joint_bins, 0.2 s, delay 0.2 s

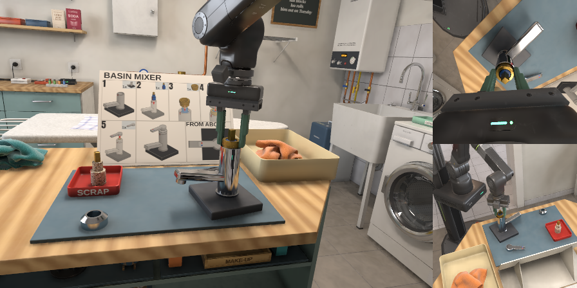R joints 16 34 84 0 62 57, 518 -202 156, 0 0 -100, 96 29 0, 38. Torso joints 469. Camera 199 318 330, 54 -79 -29, -81 -58 6

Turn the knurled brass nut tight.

128 129 127 127 129 179 0 128
